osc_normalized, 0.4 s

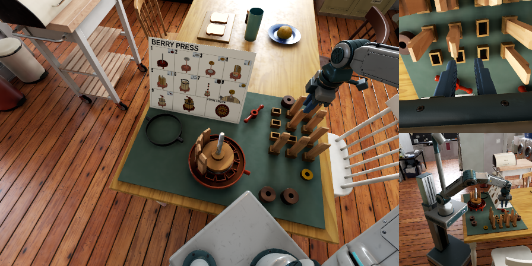R 533 299 199, -2 1 -100, -79 -62 1, 24. Base. Head 52 61. Camera -36 202 764, 30 38 -87, 79 -61 0

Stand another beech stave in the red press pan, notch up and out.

[0.097, -0.001, -0.050, -0.007, -0.004, 0.018, 0.57, 0.000, 0.000, 0.000, 0.000, 0.000]
